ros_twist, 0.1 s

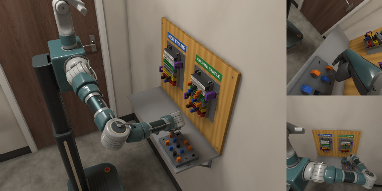R 457 -319 962, 26 2 -97, -5 100 0, 10, tips 15 29 124, 15 65 126, 6 44 74, -10 41 66, -21 39 60. Base. Camera 10 -1183 1974, 26 74 -62, 94 -35 -3

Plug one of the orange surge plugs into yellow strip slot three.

twist: {linear: {x: -0.005, y: -0.001, z: -0.040}, angular: {x: 0.00, y: 0.00, z: 0.00}}
gripper: {position: 0.010}
thumb: {thumb_x: 0.000, thumb_y: 0.000, thumb_z: 0.000}
index: {index_x: 0.000, index_y: 0.000, index_z: 0.000}
middle: {middle_x: 0.000, middle_y: 0.000, middle_z: 0.000}
ring: {ring_x: 0.000, ring_y: 0.000, ring_z: 0.000}
little: {little_x: 0.000, little_y: 0.000, little_z: 0.000}
cmd_vel: {linear: {x: 0.000, y: 0.000}, angular: {z: 0.00}}
